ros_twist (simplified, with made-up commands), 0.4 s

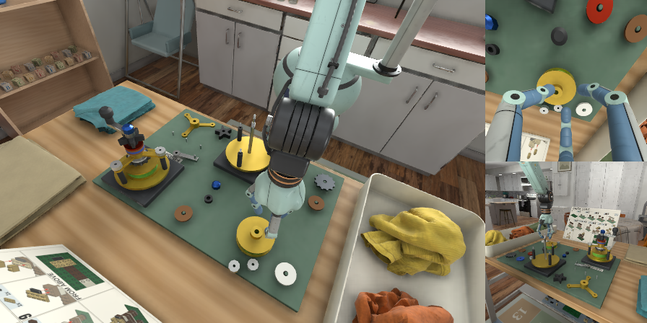R 559 98 96, 0 0 -100, 14 99 0, 41, tips 0 -29 146, 25 14 146, -25 14 146. Base. Camera 821 136 553, -60 -27 -75, -49 87 8

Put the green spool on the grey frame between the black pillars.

twist: {linear: {x: 0.010, y: -0.006, z: -0.032}, angular: {x: 0.00, y: 0.00, z: 0.00}}
gripper: {position: 0.041}
thumb: {thumb_x: 0.000, thumb_y: 0.000, thumb_z: 0.000}
index: {index_x: 0.000, index_y: 0.000, index_z: 0.000}
middle: {middle_x: 0.000, middle_y: 0.000, middle_z: 0.000}
cmd_vel: {linear: {x: 0.000, y: 0.000}, angular: {z: 0.000}}
